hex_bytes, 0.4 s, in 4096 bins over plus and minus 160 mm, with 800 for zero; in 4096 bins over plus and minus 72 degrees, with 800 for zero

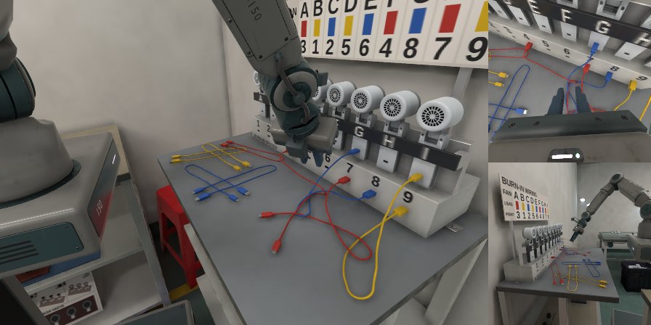R 129 249 473, 32 82 47, 83 -1 -56, 22. Camera 1173, -3 46 88, 100 7 0

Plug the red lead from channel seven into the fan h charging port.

6936B37A0A1B8024FBCD7
